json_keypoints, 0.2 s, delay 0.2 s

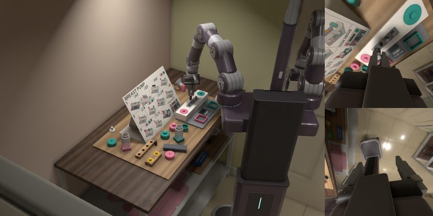R 289 -199 1140, 0 0 -100, 0 -100 0, 94. L 425 373 1001, -1 0 -100, 12 -99 0, 13. Base. Camera -1484 383 2250, 81 7 -58, 9 -100 0
{"right": {"points": [289.4, -199.1, 1259.7, 289.1, -142.1, 1139.7, 289.1, -256.1, 1139.7]}, "left": {"points": [426.1, 372.3, 1120.7, 427.3, 356.2, 1000.6, 423.2, 389.0, 1000.7]}, "base": [0.0, 0.0, 0.000]}

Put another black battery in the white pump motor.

{"right": {"points": [288.8, -198.5, 1259.9, 288.6, -141.4, 1139.9, 288.6, -255.4, 1139.8]}, "left": {"points": [434.5, 368.0, 1102.6, 436.3, 353.1, 982.6, 433.1, 381.9, 982.5]}}
